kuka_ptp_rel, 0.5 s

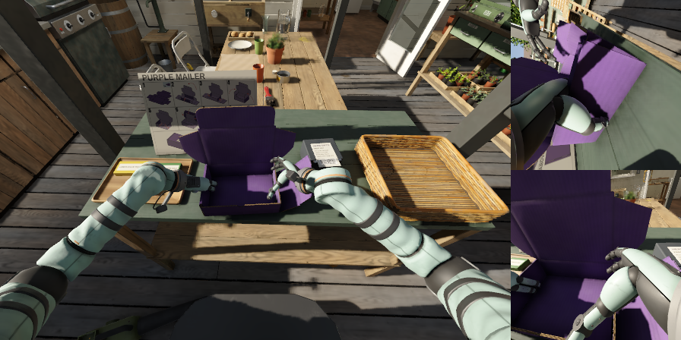R joints 30 36 -36 120 47 -68 104, 468 -37 123, 5 75 -66, 99 -12 -6, 81, tips 11 -32 89, 12 107 91, -12 99 105. L joints 26 40 -25 100 85 -65 -46, 496 164 20, 41 -5 -91, -9 99 -9, 9, tips 12 -29 104, 18 -50 104, 4 -51 105. Torso joints 257. Base. Head 0 45. Camera 130 0 578, 63 0 -78, 0 -100 0

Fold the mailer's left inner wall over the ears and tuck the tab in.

R: PTP_REL {A1 0.12, A2 -0.03, A3 -0.02, A4 -0.29, A5 0.10, A6 0.14, A7 -0.14}
L: PTP_REL {A1 -1.64, A2 -1.16, A3 1.65, A4 -2.86, A5 4.35, A6 3.11, A7 -6.74}
L: GRIP(0.0)
L: SET_thumb({thumb_x 1.1, thumb_y -10.1, thumb_z -3.1})
L: SET_index({index_x -0.8, index_y 4.5, index_z -1.7})
L: SET_middle({middle_x 0.0, middle_y 2.4, middle_z -1.1})
